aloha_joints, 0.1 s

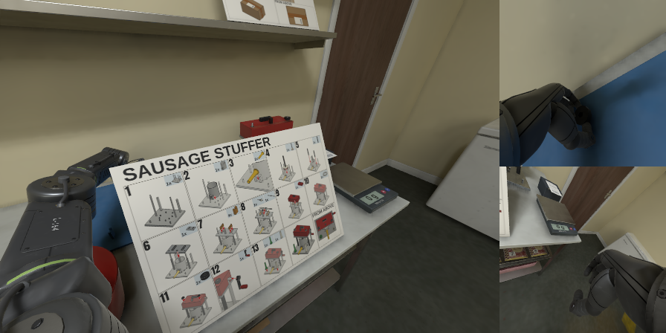R joints 128 68 -108 118 82 -74 52, 492 -270 193, 0 0 -100, 100 0 0, 17, tips 14 19 90, 14 60 91, 5 37 63, -9 34 55, -18 33 50. L joints 90 77 -110 34 83 -49 41, 388 816 5, -1 0 -100, -26 -97 0, 13, tips 14 -21 90, 14 -56 91, 5 -37 56, -8 -33 51, -18 -33 46. Torso joints 580. Base. Head 30 31. Camera 130 45 473, 74 43 -52, 50 -87 0
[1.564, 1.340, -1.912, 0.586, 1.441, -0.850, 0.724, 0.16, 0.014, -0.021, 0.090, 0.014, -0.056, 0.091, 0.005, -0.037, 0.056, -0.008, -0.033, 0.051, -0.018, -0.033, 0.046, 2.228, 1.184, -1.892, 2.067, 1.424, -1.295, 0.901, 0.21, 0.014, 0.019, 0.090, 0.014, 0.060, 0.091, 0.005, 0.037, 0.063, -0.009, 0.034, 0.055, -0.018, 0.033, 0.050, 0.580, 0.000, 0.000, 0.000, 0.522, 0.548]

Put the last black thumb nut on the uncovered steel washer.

[1.561, 1.339, -1.912, 0.583, 1.445, -0.850, 0.721, 0.00, 0.014, -0.027, 0.088, 0.015, -0.047, 0.088, 0.005, -0.037, 0.054, -0.008, -0.033, 0.049, -0.018, -0.033, 0.044, 2.228, 1.182, -1.891, 2.066, 1.424, -1.295, 0.902, 0.20, 0.014, 0.019, 0.090, 0.014, 0.060, 0.091, 0.005, 0.037, 0.063, -0.009, 0.034, 0.056, -0.018, 0.033, 0.051, 0.580, 0.000, 0.000, 0.000, 0.520, 0.549]
